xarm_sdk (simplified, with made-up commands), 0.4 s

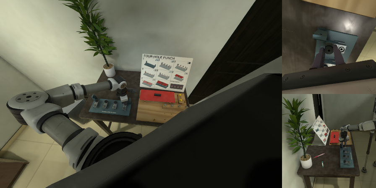R 647 -110 65, 0 0 -100, -99 16 0, 25. Camera 235 -35 703, 53 -28 -80, -47 -88 0
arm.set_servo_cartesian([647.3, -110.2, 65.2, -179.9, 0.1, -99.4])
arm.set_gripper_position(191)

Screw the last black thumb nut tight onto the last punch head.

arm.set_servo_cartesian([647.3, -110.1, 60.2, -179.9, 0.1, -99.4])
arm.set_gripper_position(115)
